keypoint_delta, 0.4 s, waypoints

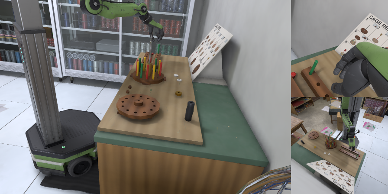R 86 277 1298, 9 99 15, 93 -14 33, 17, tips 15 31 124, 24 63 126, 7 63 125, -10 40 66. Base. Camera 1169, 3 48 88, 100 -7 0

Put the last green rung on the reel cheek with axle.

R529523559501499518500496520t500500500i500500500m500500500r500500500 B500500500
